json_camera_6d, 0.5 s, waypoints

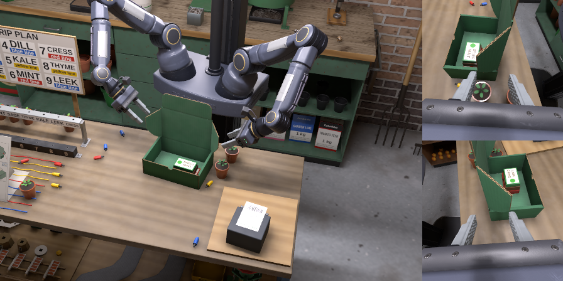R -267 -94 1908, 69 69 23, -36 60 -72, 55. L 64 -1 1815, -74 29 61, 36 -60 72, 55. Base. Camera 2160, 4 -76 -65
{"right": {"position": [-0.267, -0.094, 1.908], "rotation": [0.631, -0.412, -0.658, -0.355, 0.600, -0.717], "gripper": 0.055}, "left": {"position": [0.064, -0.001, 1.815], "rotation": [-0.571, -0.750, -0.334, 0.363, -0.595, 0.717], "gripper": 0.055}, "base": [0.000, 0.000, 0.000]}

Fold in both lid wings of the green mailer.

{"right": {"position": [-0.228, -0.095, 1.910], "rotation": [0.631, -0.413, -0.657, -0.353, 0.601, -0.717], "gripper": 0.055}, "left": {"position": [0.039, -0.020, 1.835], "rotation": [-0.570, -0.751, -0.333, 0.364, -0.595, 0.717], "gripper": 0.055}, "base": [0.000, 0.000, 0.000]}
